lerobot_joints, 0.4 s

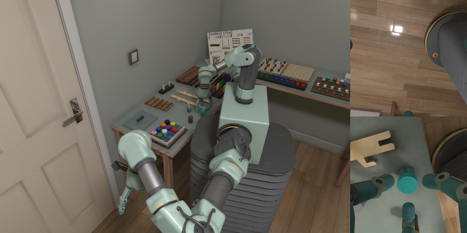R joints 52 102 -73 134 -123 83 78, 239 -457 61, 0 0 -100, -39 92 0, 41, tips 0 -29 146, 25 14 147, -25 14 147. L joints 133 82 -105 126 -121 138 -75, 306 402 266, 0 0 -100, 35 -94 0, 142, tips 0 82 147, 71 -41 147, -71 -41 147. Torso joints 334. Base. Camera 70 852 966, 21 -77 -60, -97 -25 -2
{"right_j1.pos": 51.7, "right_j2.pos": 102.4, "right_j3.pos": -72.5, "right_j4.pos": 134.2, "right_j5.pos": -122.8, "right_j6.pos": 83.1, "right_j7.pos": 78.0, "right_grip.pos": 29, "right_thumb_x.pos": 0.0, "right_thumb_y.pos": -29.0, "right_thumb_z.pos": 146.4, "right_index_x.pos": 24.8, "right_index_y.pos": 13.9, "right_index_z.pos": 146.7, "right_middle_x.pos": -24.9, "right_middle_y.pos": 14.1, "right_middle_z.pos": 146.8, "left_j1.pos": 132.6, "left_j2.pos": 81.8, "left_j3.pos": -105.4, "left_j4.pos": 126.0, "left_j5.pos": -121.1, "left_j6.pos": 137.8, "left_j7.pos": -75.4, "left_grip.pos": 100, "left_thumb_x.pos": 0.0, "left_thumb_y.pos": 82.0, "left_thumb_z.pos": 146.6, "left_index_x.pos": 71.1, "left_index_y.pos": -41.0, "left_index_z.pos": 146.5, "left_middle_x.pos": -71.1, "left_middle_y.pos": -41.1, "left_middle_z.pos": 146.5, "t1.pos": 333.9, "forward.pos": 0.0, "left.pos": 0.0, "turn_left.pos": 0.0}

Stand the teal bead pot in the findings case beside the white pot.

{"right_j1.pos": 50.5, "right_j2.pos": 101.1, "right_j3.pos": -74.7, "right_j4.pos": 133.3, "right_j5.pos": -124.5, "right_j6.pos": 80.4, "right_j7.pos": 79.8, "right_grip.pos": 29, "right_thumb_x.pos": 0.0, "right_thumb_y.pos": -29.1, "right_thumb_z.pos": 146.3, "right_index_x.pos": 24.7, "right_index_y.pos": 14.0, "right_index_z.pos": 146.8, "right_middle_x.pos": -24.8, "right_middle_y.pos": 14.1, "right_middle_z.pos": 146.8, "left_j1.pos": 132.6, "left_j2.pos": 81.8, "left_j3.pos": -105.4, "left_j4.pos": 125.9, "left_j5.pos": -121.1, "left_j6.pos": 137.8, "left_j7.pos": -75.4, "left_grip.pos": 100, "left_thumb_x.pos": 0.0, "left_thumb_y.pos": 82.0, "left_thumb_z.pos": 146.6, "left_index_x.pos": 71.1, "left_index_y.pos": -41.1, "left_index_z.pos": 146.5, "left_middle_x.pos": -71.1, "left_middle_y.pos": -41.1, "left_middle_z.pos": 146.5, "t1.pos": 333.9, "forward.pos": -0.1, "left.pos": 0.0, "turn_left.pos": 0.0}
